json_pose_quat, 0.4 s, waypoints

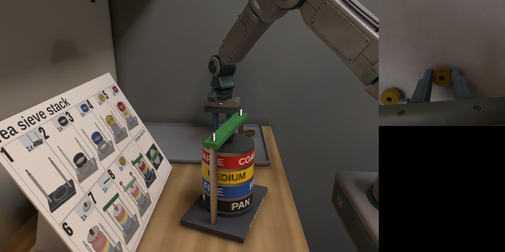R 442 -429 18, 0 0 -100, 97 -22 0, 29. Base. Camera 406 553 397, 14 -93 -34, -99 -14 -3
{"arm": {"position": [0.442, -0.429, 0.018], "rotation": [0.002, -0.782, -0.623, 0.001], "gripper": 0.029}, "base": [0.000, 0.000, 0.000]}

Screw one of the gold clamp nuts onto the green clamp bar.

{"arm": {"position": [0.439, -0.409, 0.054], "rotation": [-0.001, -0.768, -0.640, -0.001], "gripper": 0.019}}
